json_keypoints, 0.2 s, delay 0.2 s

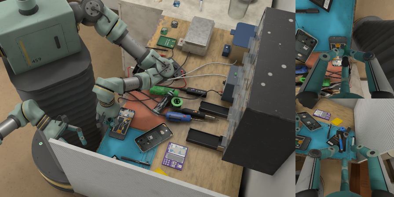R 411 -30 141, 71 50 -50, 49 -86 -15, 36, tips 0 -26 146, 23 13 147, -22 12 146. L 334 135 96, 0 0 -100, -27 -96 0, 7, tips 0 14 146, 10 -4 147, -8 -3 146. Base. Camera 1015 -79 1259, -50 29 -82, 48 87 1
{"right": {"points": [325.9, -89.6, 201.6, 397.1, -6.3, 145.4, 424.5, -53.8, 137.1], "thumb": [0.0, -25.9, 146.5], "index": [22.8, 13.1, 146.8], "middle": [-21.7, 12.5, 146.2]}, "left": {"points": [333.8, 135.0, 215.8, 330.2, 122.1, 95.9, 337.3, 147.7, 95.8], "thumb": [0.0, 14.3, 146.1], "index": [10.0, -4.4, 146.8], "middle": [-8.1, -3.3, 146.0]}, "base": [0.0, 0.0, 0.000]}

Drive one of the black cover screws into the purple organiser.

{"right": {"points": [326.1, -89.5, 201.5, 397.3, -6.1, 145.3, 424.9, -53.9, 137.0], "thumb": [0.0, -25.4, 146.1], "index": [22.3, 13.2, 146.2], "middle": [-21.9, 12.5, 146.2]}, "left": {"points": [329.3, 134.5, 212.6, 344.5, 114.0, 92.6, 314.2, 155.0, 92.6], "thumb": [1.0, -18.8, 122.7], "index": [-20.6, 20.6, 115.8], "middle": [17.5, 17.2, 121.9]}, "base": [-0.1, 0.1, 0.000]}
